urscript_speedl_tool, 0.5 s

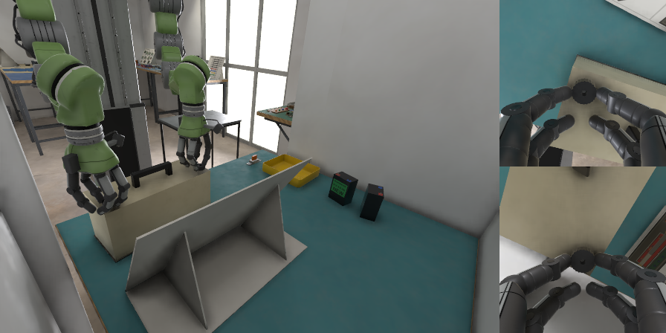R -301 330 430, 0 100 0, 98 0 -20, 22, tips 18 -19 146, 18 20 146, -18 11 144, -18 -10 144. L -144 328 658, 0 100 0, -40 0 -92, 25, tips 18 22 147, 18 -20 147, -18 -17 146, -18 15 147. Base. Camera 494, 3 45 89, 100 -7 0

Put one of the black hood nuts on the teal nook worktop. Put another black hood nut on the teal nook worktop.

speedl(in_tool([0.002, 0.012, 0.002, 0.00, 0.00, -0.69]), a=5) # right
rq_move(245) # right
set_thumb([0.000, 0.031, -0.022]) # right
set_index([0.000, -0.041, -0.034]) # right
set_middle([0.000, -0.037, -0.028]) # right
set_ring([0.000, 0.037, -0.028]) # right
speedl(in_tool([0.004, 0.013, 0.001, 0.00, 0.01, -0.69]), a=5) # left
rq_move(244) # left
set_thumb([0.000, -0.063, -0.037]) # left
set_index([0.000, 0.084, -0.062]) # left
set_middle([0.000, 0.078, -0.051]) # left
set_ring([0.000, -0.077, -0.050]) # left
set_base([0.000, 0.000, 0.000])
